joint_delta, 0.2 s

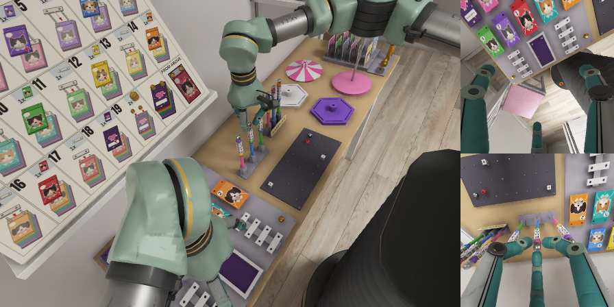R joints 98 16 -100 69 -113 103 148, 597 -88 188, 0 0 -100, 62 79 0, 19, tips 0 -18 147, 15 9 146, -16 8 146. L joints 108 56 -96 118 -114 114 -65, 421 270 257, 0 0 -100, 0 -100 0, 142, tips 0 82 147, 71 -41 147, -71 -41 147. Torso joints 343. Camera 282 303 699, 45 -42 -79, -79 -59 -14

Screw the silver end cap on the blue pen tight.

R515496469501535474140501t500501500i500500500m500500500
